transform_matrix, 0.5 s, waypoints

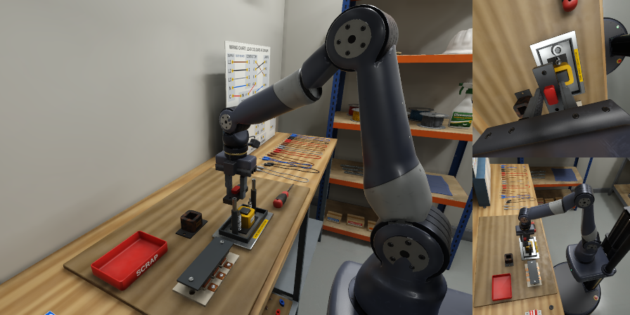R 473 -119 124, 0 0 -100, -100 4 0, 34. Base. Camera 194 477 489, 39 -85 -36, -91 -42 -1
matrix: -0.039 -0.999 0.003 0.473 -0.999 0.039 0.000 -0.119 0.000 -0.003 -1.000 0.124; gripper: 0.034
base: 0.000 0.000 0.000

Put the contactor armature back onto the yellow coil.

matrix: -0.039 -0.999 0.003 0.443 -0.999 0.039 0.000 -0.117 0.000 -0.003 -1.000 0.116; gripper: 0.000
base: 0.000 0.000 0.001
